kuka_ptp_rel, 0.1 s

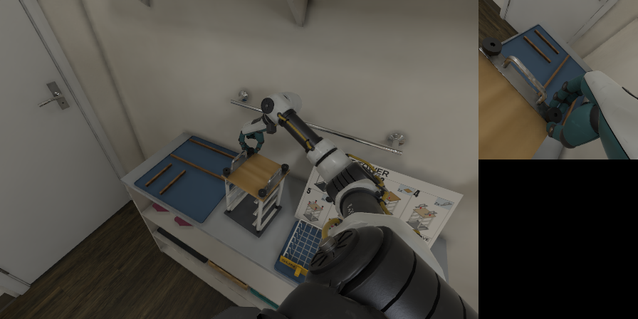R joints 20 56 82 73 -75 -32, 479 -522 253, -1 0 -100, 90 43 -1, 19, tips 14 30 124, 24 63 125, 7 63 124, -10 40 61, -21 39 55. Torso joints 459. Base. Head -43 43. Camera 52 -64 786, 53 -50 -68, -68 -73 0

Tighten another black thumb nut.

PTP_REL {A1 -3.02, A2 0.13, A3 3.78, A4 -6.78, A5 2.26, A6 12.43}
GRIP(3.5)
SET_thumb({thumb_x 0.4, thumb_y 1.2, thumb_z -0.4})
SET_index({index_x -0.1, index_y -1.2, index_z 0.1})
SET_middle({middle_x -0.4, middle_y -1.2, middle_z 0.0})
SET_ring({ring_x 0.0, ring_y -0.1, ring_z -1.3})
